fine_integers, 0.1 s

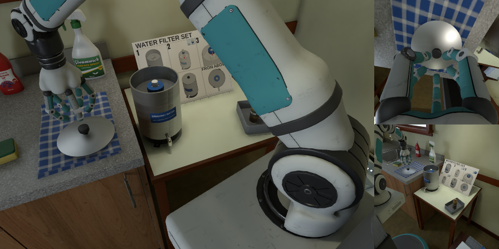R 608 260 283, -1 0 -100, -79 -61 1, 48, tips 0 -32 147, 31 -10 147, 19 26 147, -19 26 146, -30 -10 147. Base. Camera -35 282 741, 62 -38 -69, -55 -84 -4
60755,25955,28310,28151,-13824,-61,4829,0,-3190,14660,3051,-965,14651,1885,2601,14653,-1920,2612,14640,-3020,-1006,14659,0,0,0

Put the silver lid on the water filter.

60698,25996,25882,28250,-13720,32,4822,0,-3156,14665,3045,-1049,14656,1896,2607,14697,-1892,2544,14611,-3050,-1025,14670,-11,-2,1
